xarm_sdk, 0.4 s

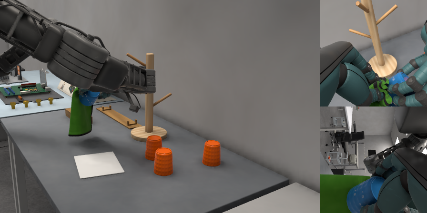R 446 -48 989, 3 88 -48, -90 23 37, 44, tips 16 17 125, 22 76 126, 4 76 126, -12 66 121. L 455 -4 1018, -1 -34 -94, -100 5 -1, 3, tips 16 -32 124, 22 -51 126, 4 -49 126, -12 -47 122. Base. Camera 7 -1094 1262, 55 79 -27, 82 -56 2
right.set_servo_cartesian([445.6, -47.6, 988.8, 142.8, 52.9, -135.8])
right.set_gripper_position(392)
right.move_thumb(15.8, 17.0, 124.8)
right.move_index(21.5, 76.5, 125.5)
right.move_middle(3.9, 76.2, 126.1)
right.move_ring(-12.2, 66.4, 121.1)
left.set_servo_cartesian([455.2, -3.5, 1018.1, -179.5, -19.9, -92.9])
left.set_gripper_position(23)
left.move_thumb(15.9, -32.3, 124.4)
left.move_index(22.0, -50.7, 125.8)
left.move_middle(4.4, -49.0, 126.0)
left.move_ring(-12.2, -46.9, 122.0)
base.move(0.0, 0.0, 0.0)

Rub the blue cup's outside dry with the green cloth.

right.set_servo_cartesian([443.0, -46.7, 992.1, 119.7, 17.6, -172.2])
right.set_gripper_position(261)
right.move_thumb(17.4, 44.7, 118.4)
right.move_index(20.4, 57.5, 121.5)
right.move_middle(4.6, 65.3, 123.3)
right.move_ring(-12.2, 63.5, 120.2)
left.set_servo_cartesian([454.7, -3.4, 1017.6, -179.6, -19.9, -92.9])
left.set_gripper_position(0)
left.move_thumb(21.4, -77.3, 100.0)
left.move_index(17.1, -22.4, 109.7)
left.move_middle(5.3, -34.8, 117.2)
left.move_ring(-12.1, -46.7, 121.9)
base.move(0.1, 0.0, 0.0)
